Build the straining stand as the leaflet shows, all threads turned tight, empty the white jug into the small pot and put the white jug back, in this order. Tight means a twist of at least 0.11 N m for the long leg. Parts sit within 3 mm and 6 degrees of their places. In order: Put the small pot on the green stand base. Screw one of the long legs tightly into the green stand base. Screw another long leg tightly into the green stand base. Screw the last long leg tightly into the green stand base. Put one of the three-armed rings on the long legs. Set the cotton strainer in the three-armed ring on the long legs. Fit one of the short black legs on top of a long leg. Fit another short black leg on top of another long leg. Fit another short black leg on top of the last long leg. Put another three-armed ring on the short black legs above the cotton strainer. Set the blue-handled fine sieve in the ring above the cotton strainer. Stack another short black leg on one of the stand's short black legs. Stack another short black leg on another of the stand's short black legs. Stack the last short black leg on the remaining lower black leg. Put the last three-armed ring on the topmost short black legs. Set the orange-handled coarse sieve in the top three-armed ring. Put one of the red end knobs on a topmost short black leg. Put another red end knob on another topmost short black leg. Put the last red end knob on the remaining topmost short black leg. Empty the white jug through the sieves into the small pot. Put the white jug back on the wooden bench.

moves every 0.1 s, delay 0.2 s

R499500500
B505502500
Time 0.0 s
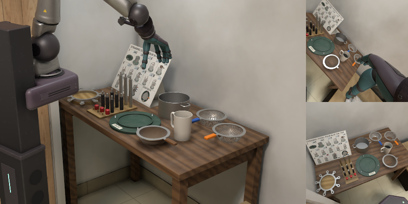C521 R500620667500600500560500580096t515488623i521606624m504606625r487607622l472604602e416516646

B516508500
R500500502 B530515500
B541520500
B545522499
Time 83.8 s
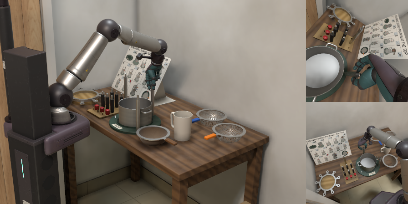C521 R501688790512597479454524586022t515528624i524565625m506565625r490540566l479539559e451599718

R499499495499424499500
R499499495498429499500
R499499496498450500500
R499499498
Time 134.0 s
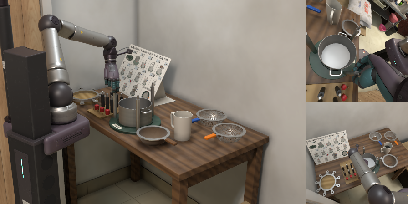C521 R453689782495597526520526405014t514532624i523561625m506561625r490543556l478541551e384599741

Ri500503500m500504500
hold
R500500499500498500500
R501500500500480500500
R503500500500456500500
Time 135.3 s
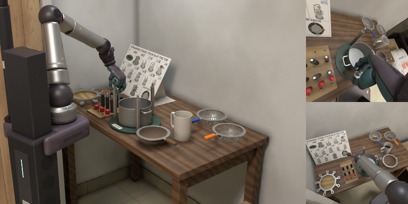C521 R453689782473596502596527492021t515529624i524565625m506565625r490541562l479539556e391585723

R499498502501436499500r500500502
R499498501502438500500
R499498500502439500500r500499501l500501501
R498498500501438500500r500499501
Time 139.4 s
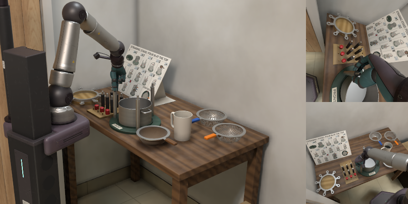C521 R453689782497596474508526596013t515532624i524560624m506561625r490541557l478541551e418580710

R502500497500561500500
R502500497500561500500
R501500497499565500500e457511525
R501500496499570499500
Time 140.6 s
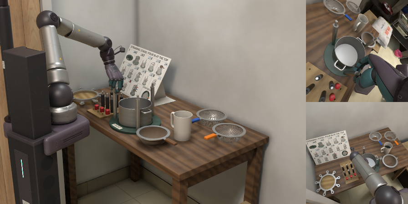C521 R453689782486597522556526421012t509533624i523558624m507562625r490543556l478542551e384593734

hold
Rt515526490m499483493
hold
R500500498t515525489i497492496
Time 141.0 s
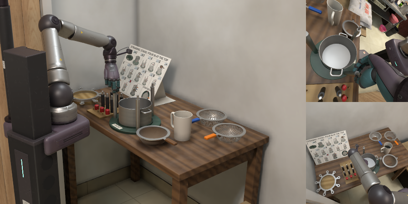C521 R453689782496597525520525405010t507535623i524558624m505562625r490543556l478542551e384599741

Rt510517494i498494498m499489495
Rt502504499i499498500m499498499
R501499499t499499500i501500500m500503500
Rt499497500i500502500m500506501
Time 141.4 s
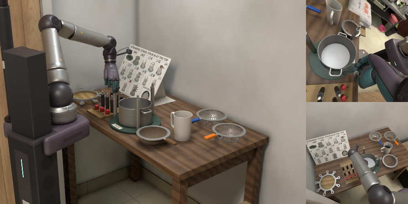C521 R452689781495597525520525405011t509534623i524559625m506560625r490543556l478542551e384599741

Rt501495500i500505500m500508501r500499501l500499501
Rt505495500i499506500m500504500r500498504l500498503
Rt506497501l501497504
Rr500499506l501499504
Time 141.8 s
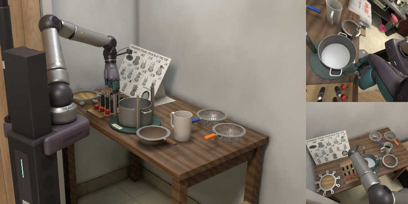C521 R453689782495597525520526405021t508529624i525563625m506567626r490542556l478542551e384599741

Rt503500501
Rr500500504l500500502
Ri500500501l500500502
Rr500500502
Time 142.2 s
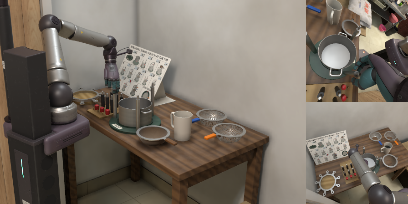C521 R453689782495597525520526405025t514527625i524566625m506567625r490541563l478540556e384599741

Rl501500502
Rr500499501
Rt500499500i500501500m500501500r500499501
R500496499t500487500i500513500m500513500l500500501
R500491499t500481500i500519500m500518500
R500480501
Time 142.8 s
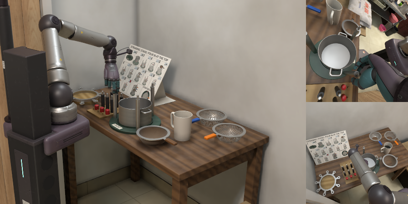C521 R453689782495597525520526405026t515526625i524567626m506568625r490540566l479540559e384599741

R500469504
R498460516498500500500
R496457529497500499500
R492466546495496499500
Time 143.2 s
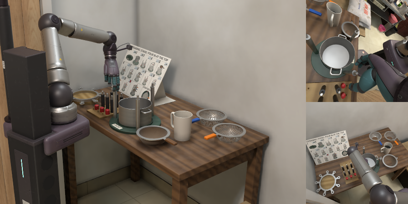C521 R453682783495597525520526405061t515509625i524585626m506585625r490540566l479540559e385597739

R487480560493491498500
R481498568490482497500
R477513571488474495500
R473527569487466493500
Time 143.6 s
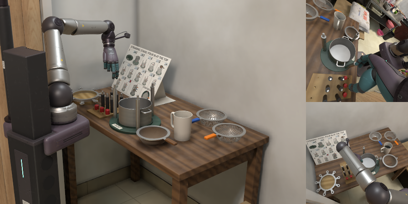C521 R450671799496598518526519405062t515508625i524585626m506585625r490540566l479540559e387602744

R471536566487461491500
R469543561488458490500
R468548558490457490500
R467552554492457489500
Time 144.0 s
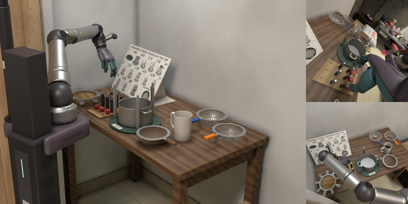C521 R442680821500600502561501421062t515508625i524585626m506585625r490540566l479540559e388619758

R468555551494458489500
R469556545496463491500
R473555539498470493500
R480547529499480496500
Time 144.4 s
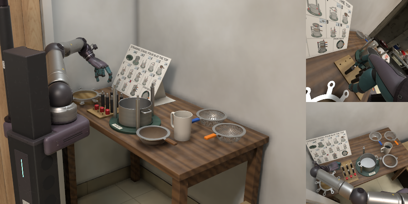C521 R432697840514599494590485460062t515508625i524585626m506585625r490540566l479540559e383637764

R486536519500489499500
R493522510
R497511504
hold
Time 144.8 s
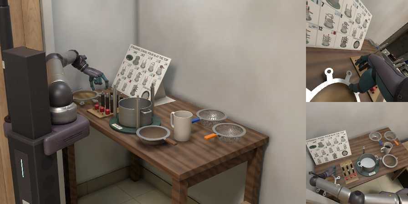C521 R425712850519598496596481481062t515508625i524585626m506585625r490540566l479540559e380650767

hold
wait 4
R501502498
R502506497
R505511496500499500500
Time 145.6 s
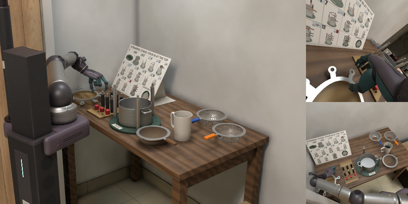C521 R425714851519598497596481481062t515508625i524585626m506585625r490540566l479540559e382653767

R507513495
R511511495
R514506495
R517502495
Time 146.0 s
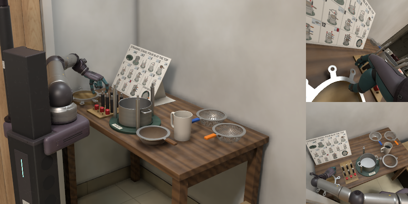C521 R426717850519598497597481482062t515508625i524585626m506585625r490540566l479540559e381654767

R519500495e501499500
R520500495
R519500496t501502500
R516500496t501503500
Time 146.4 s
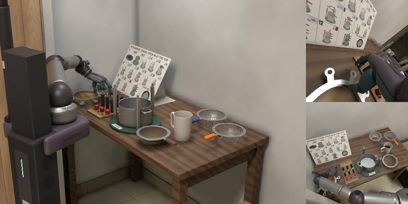C521 R431719849518598497597481482064t514506625i524585626m506585625r490540566l479540559e381653767

R512499497
R508499497
Rt500503500
Rt500503499
